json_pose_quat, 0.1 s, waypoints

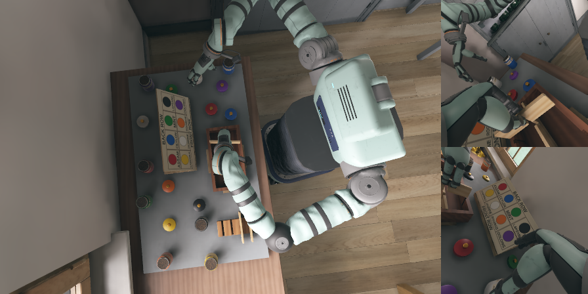R 496 -303 167, 0 0 -100, 94 34 0, 81, tips 13 -10 103, 18 89 104, 3 90 105. L 482 -56 115, 0 0 -100, 15 99 0, 2, tips 13 -30 105, 18 -43 106, 4 -45 105. Base. Camera 541 98 1105, -4 -14 -99, -96 27 0
{"right": {"position": [0.496, -0.303, 0.167], "rotation": [0.002, 0.575, 0.818, 0.000], "gripper": 0.081, "thumb": [0.013, -0.010, 0.103], "index": [0.018, 0.089, 0.104], "middle": [0.003, 0.090, 0.105]}, "left": {"position": [0.482, -0.056, 0.115], "rotation": [0.001, -0.074, -0.997, 0.001], "gripper": 0.002, "thumb": [0.013, -0.030, 0.105], "index": [0.018, -0.043, 0.106], "middle": [0.004, -0.045, 0.105]}, "base": [0.000, 0.000, 0.000]}

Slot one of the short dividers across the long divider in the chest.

{"right": {"position": [0.496, -0.302, 0.168], "rotation": [-0.002, 0.579, 0.815, 0.001]}, "left": {"gripper": 0.000, "thumb": [0.016, -0.043, 0.101], "index": [0.017, -0.038, 0.104], "middle": [0.004, -0.042, 0.103]}}
